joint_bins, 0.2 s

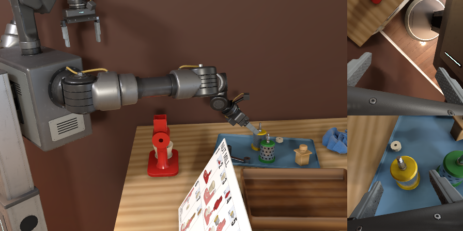R joints 88 29 -110 66 -53 -35 155, 760 -381 108, 60 -36 -71, -51 -86 0, 80. L joints 153 13 -85 116 -69 62 109, 272 51 509, 0 -1 -100, -99 17 0, 110. Torso joints 762. Base. Camera -409 -1165 769, 62 67 -40, 72 -69 -4

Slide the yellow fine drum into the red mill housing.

128 128 128 127 128 128 127 185 128 128 127 127 128 128 127 255 128 128 128 128
